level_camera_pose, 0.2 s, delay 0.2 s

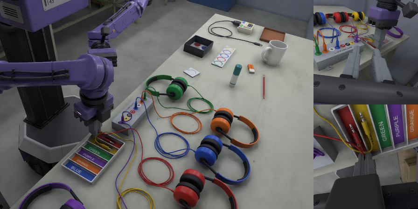R -129 546 492, -6 100 5, -62 0 -79, 1. L -121 482 667, 27 14 -95, -96 1 -27, 24. Camera 1327, 6 66 75, 100 -9 0
R468637373494600505438500421001 L470621417527514405404501473024

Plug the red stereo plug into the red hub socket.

R467631376492599506440500420000
